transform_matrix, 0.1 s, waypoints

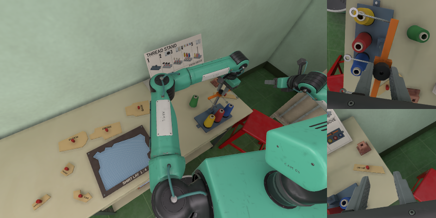R 544 -399 307, 70 1 -71, 1 -100 0, 41. L 564 -148 238, 0 0 -100, 93 38 0, 28. Base. Camera 51 298 913, 54 -13 -83, -16 -99 5
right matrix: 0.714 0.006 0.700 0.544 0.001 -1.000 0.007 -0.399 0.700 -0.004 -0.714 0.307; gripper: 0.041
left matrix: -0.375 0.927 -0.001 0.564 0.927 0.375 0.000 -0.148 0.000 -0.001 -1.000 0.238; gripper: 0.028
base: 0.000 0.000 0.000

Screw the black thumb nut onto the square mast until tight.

left matrix: -0.560 0.829 -0.004 0.565 0.829 0.560 0.009 -0.148 0.010 0.002 -1.000 0.238; gripper: 0.040
